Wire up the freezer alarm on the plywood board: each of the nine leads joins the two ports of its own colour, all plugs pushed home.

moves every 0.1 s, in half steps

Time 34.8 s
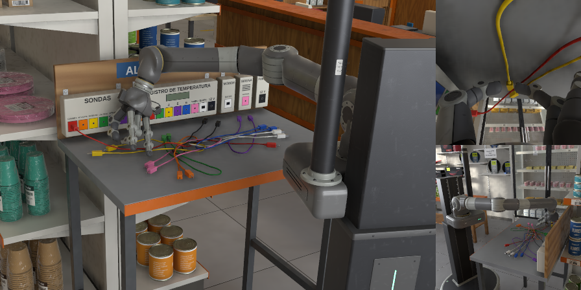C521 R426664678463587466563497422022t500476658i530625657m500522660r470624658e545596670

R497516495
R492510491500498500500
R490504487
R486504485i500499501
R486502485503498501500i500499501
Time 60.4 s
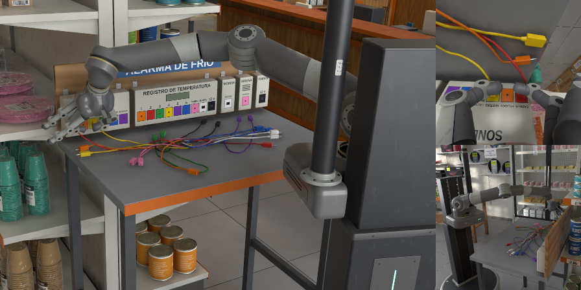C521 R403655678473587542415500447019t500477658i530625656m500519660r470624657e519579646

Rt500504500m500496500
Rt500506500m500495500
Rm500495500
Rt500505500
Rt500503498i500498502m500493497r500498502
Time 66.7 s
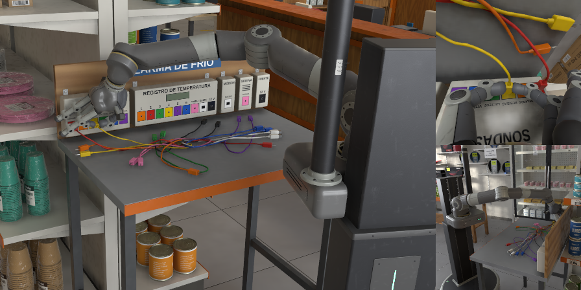C521 R407655688461586534419486444008t500484657i530616664m500516659r470614666e531580658

Ri500492506r500494504
Ri500492505r500495503
Ri500492505
Ri500492505
Ri500517487r500510492
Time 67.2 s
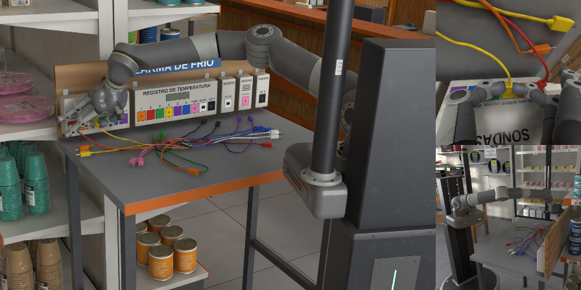C521 R407655688461585534419486443008t500484658i530605672m500515660r470611668e531580658

Rr500514489
Ri500518486r500514488
Rr500514487
Rr500503497
Rr500499501
hold
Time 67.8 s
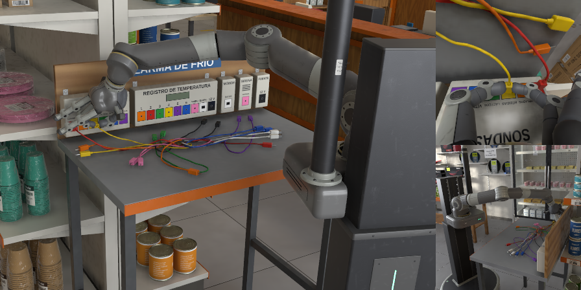C521 R407655688461586534419486444008t500484658i530626656m500515660r470621661e531580658

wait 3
R504500495
R507500491
R510500485
R513498478
R516498476
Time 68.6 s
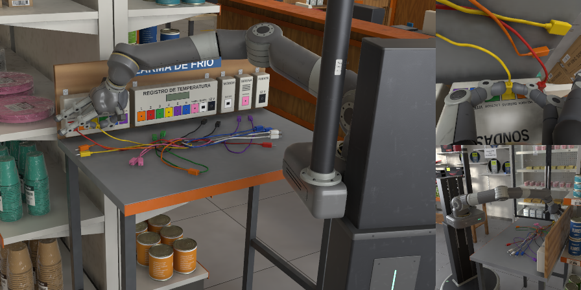C521 R408655686462586534418486444008t500484658i530626656m500515660r470621661e532579659

R512498481
R509500488
R509500488
R509498488
R507500489
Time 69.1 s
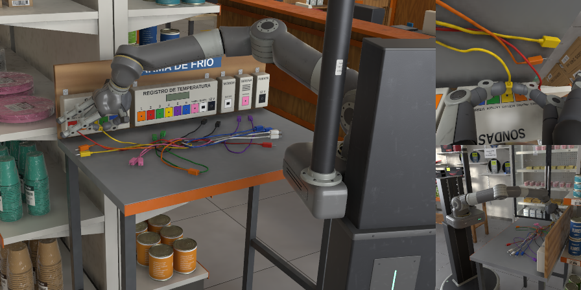C521 R411655682461586534419486444008t500484658i530626656m500515660r470621661e535576659

hold
hold
hold
R508498486499500498500
R517498474
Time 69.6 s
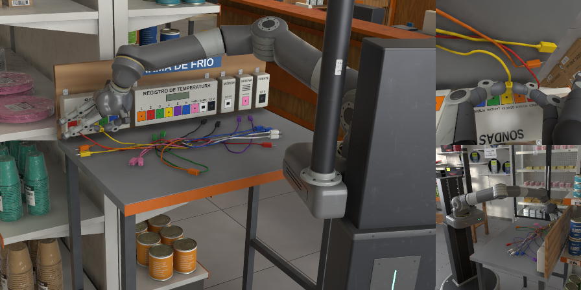C521 R412655679462586534418486444008t500484658i530626656m500515660r470621661e535575660

R526496461496500498500e516488507
R531498454493500497500e518486508
R527498459495500496500e516484504
R518498468
R510500485
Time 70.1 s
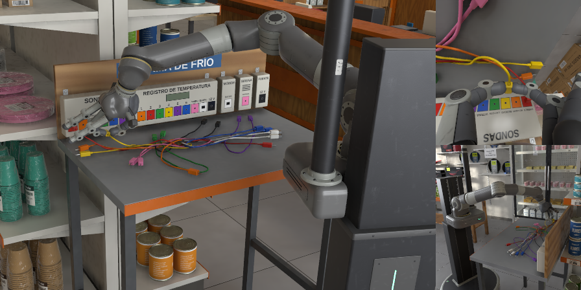C521 R419654669464588532418486444008t500484658i530626656m500515660r470621661e539571661

R505500497497500499500
hold
R500500500
hold
hold
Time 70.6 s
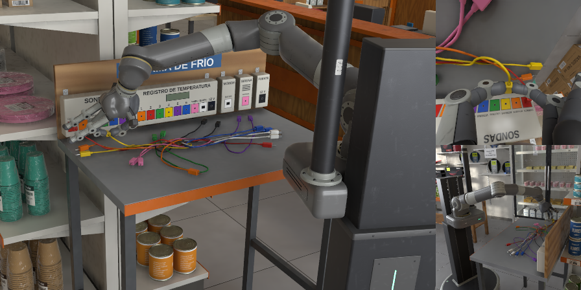C521 R419655669464588531418486444008t500484658i530626656m500515660r470621661e540571661

hold
R504490495503492498500
R506478487505480497500
R513464476508464498500
R522454466511452496500e542470512
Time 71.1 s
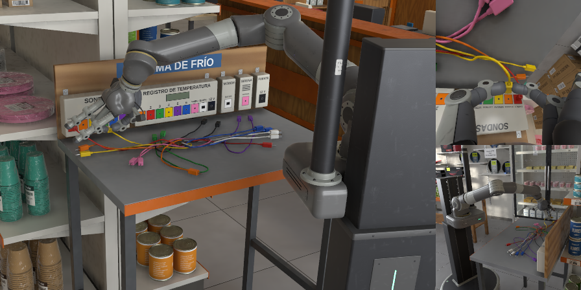C521 R421649665460587527431491428008t500484658i530626656m500515660r470621661e543567662

R533456455511440496500e555474518
R540464446509432499500e569484526
R552480439504430500500e576500534
R559494435500430500500e575516537
R560510436498430501500e567530535
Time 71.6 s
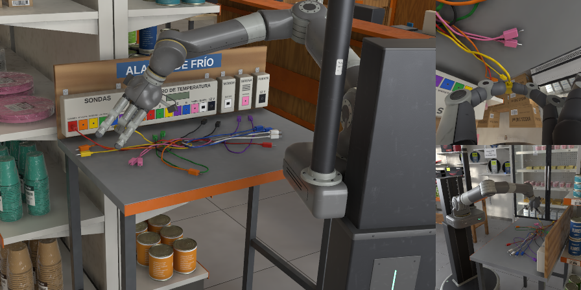C521 R435643648450586503490497401008t500484658i530626656m500515660r470621661e562564669

R561524443497434499500e559542532
R559536451499440498500e548548530
R558546456499446498500e540554528
R552552462497452499500
R544554469497462499500
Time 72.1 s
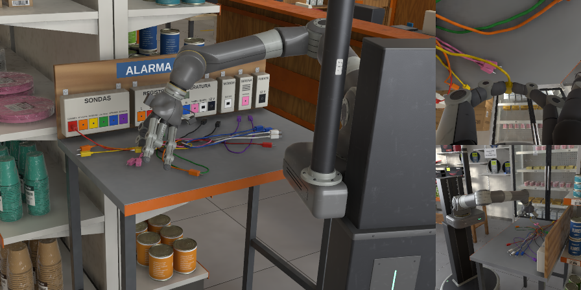C521 R451654635455586477541497409008t500484658i530626656m500515660r470621661e575577677

R533552478499474498500
R523546484499484498500
R513538490
R507530496
R503520498
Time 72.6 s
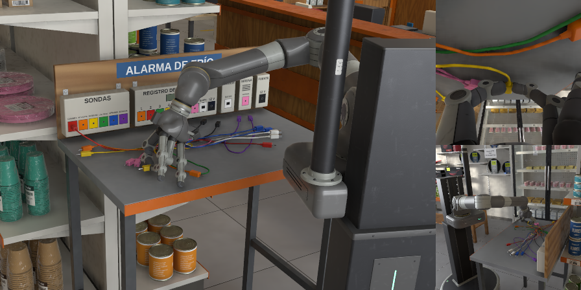C521 R455665632458587472550497414008t500484658i530626656m500515660r470621661e577583679

R502510499
R500504500
Rr500499500
hold
Ri500501498
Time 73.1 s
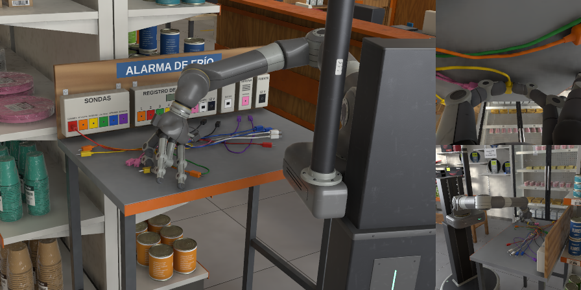C521 R455666632459587472550496414008t500484658i530627655m500515660r470616664e576584679

Rt500516490m500473483r500503498
Rt500506497i500501500m500489495r500504497
R500498500t500499500i500500501m500500501r500503497
Rt500498500i500503497m500502500
Rt500498499i500499501
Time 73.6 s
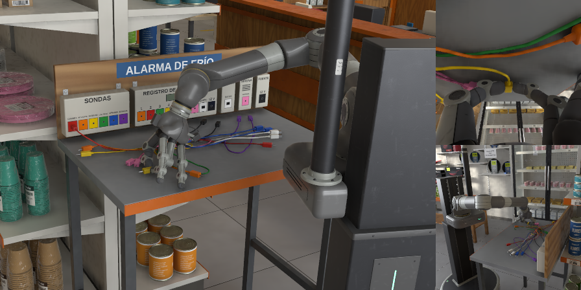C521 R455666632459587472550496414013t500482658i530628653m500518661r470617663e576584679

Rr500498502
hold
Ri500499501
R500498500r500501499
R500492500e503504501
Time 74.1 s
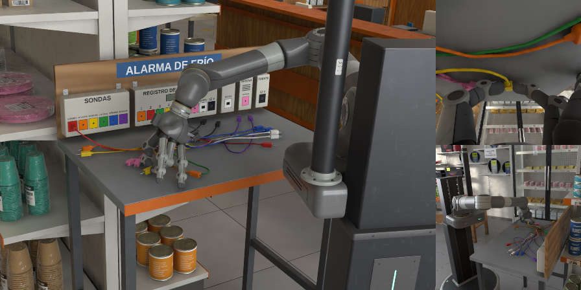C521 R455665632458587472550496414014t500481657i530627654m500518660r470616664e576584679

R500484500
R495472503500502500500r500501500
R489462509500504500500r500501499
R477454520500510500500m500500499r500500501
R464448533500518500500r500501500
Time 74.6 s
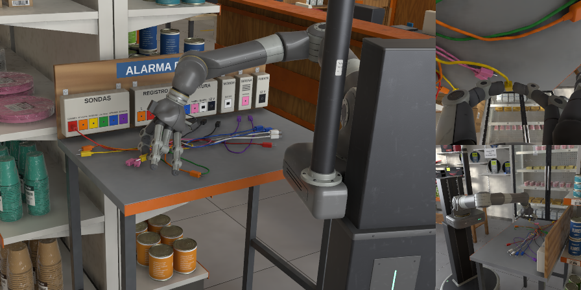C521 R451656635457587475545496411014t500481657i530627655m500518660r470617664e576580678

R451454547500524500500e476478491
R441462561500530500500t500500501r500501499e466484490
R431476571500536500500m500499500e455488487
R424486580501542502500e449490484
R421492582501544502500t500501500e442492481
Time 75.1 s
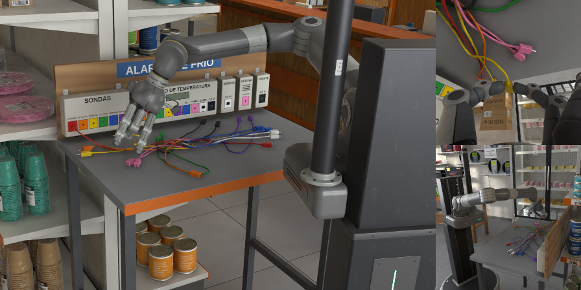C521 R432648654451587490513496401014t500480658i530627655m500518660r470616665e565576674

R422494584503544501500e436494478
R428496578503540501500e437498477
R439498569503536501500t500501499m500499500e442502476
R455498553503528501500
R470498532501518502500
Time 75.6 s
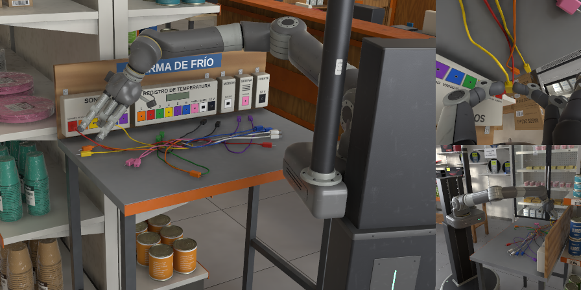C521 R415647673451587506481496402014t500481658i530627655m500518660r470615665e548576668

R486500515m500499500
hold
R500500500503500501500
hold
hold
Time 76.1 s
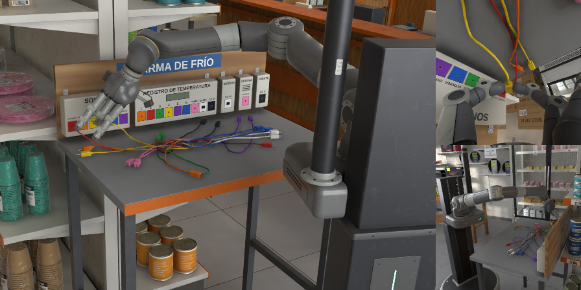C521 R414647674451587508478497402014t500481658i530627655m500518660r470615665e547576667

R502500499
Rt500502499i500497503m500495498r500509492
R507496491500498500500t500508496i500495505m500486493r500506495
R514492480500492500500t500514492i500493506m500478486r500501499
R523486465500486500500t500515492i500493506m500478486r500495504
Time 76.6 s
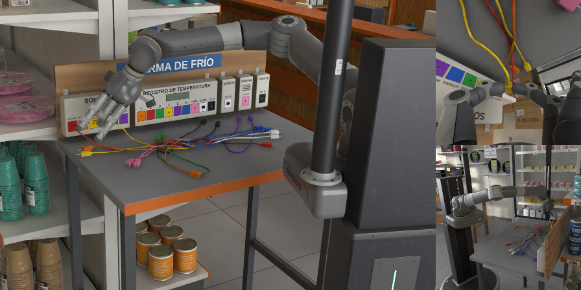C521 R416646671450587506483497402009t500483657i530621660m500515659r470617664e548575668

R533482450500480500500t500514493i500492506m500479488r500493505
R544482437500474500500t500512494i500492506m500480489r500495504e544490516
R554484431498470501500t500511494i500492506m500481490r500496502
R559492428497466499500t500510495i500492505m500483491r500499501
R564500427499464498500t500509495i500492505m500484491r500498501
